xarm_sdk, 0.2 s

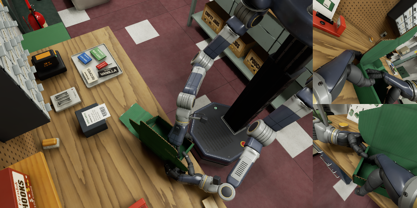R 559 96 907, -16 42 -89, 94 35 0, 96, tips 16 -8 122, 21 101 125, 4 107 125, -13 107 121, -27 103 103. L 627 125 948, -9 -98 -16, -99 7 12, 68, tips 21 -5 125, 24 -89 126, 6 -88 125, -10 -41 66, -22 -39 60. Base. Camera 859 267 1899, -27 -39 -88, -87 50 5
right.set_servo_cartesian([559.3, 96.4, 907.1, 179.9, -26.6, 110.5])
right.set_gripper_position(850)
right.move_thumb(15.6, -8.3, 122.4)
right.move_index(20.8, 101.1, 125.3)
right.move_middle(4.2, 106.6, 125.4)
right.move_ring(-12.6, 106.6, 121.5)
right.move_little(-27.5, 103.1, 102.9)
left.set_servo_cartesian([627.5, 124.7, 947.6, 143.4, -78.7, -57.9])
left.set_gripper_position(603)
left.move_thumb(21.2, -5.2, 124.6)
left.move_index(23.6, -88.7, 125.6)
left.move_middle(6.0, -87.8, 125.1)
left.move_ring(-10.0, -40.7, 66.0)
left.move_little(-21.6, -39.3, 59.6)
base.move(0.0, 0.0, 0.0)

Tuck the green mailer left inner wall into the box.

right.set_servo_cartesian([559.1, 97.7, 905.7, 180.2, -27.0, 111.0])
right.set_gripper_position(846)
right.move_thumb(15.4, -8.1, 122.5)
right.move_index(21.3, 105.7, 123.9)
right.move_ring(-12.6, 106.6, 121.4)
right.move_little(-27.8, 104.0, 102.2)
left.set_servo_cartesian([624.7, 122.8, 931.2, 162.8, -79.7, -76.4])
left.set_gripper_position(590)
left.move_thumb(4.1, -6.8, 123.1)
left.move_index(23.7, -88.3, 125.5)
left.move_middle(6.0, -87.2, 124.9)
left.move_ring(-10.2, -40.0, 66.1)
left.move_little(-21.3, -39.3, 59.0)
base.move(0.0, -0.1, 0.0)
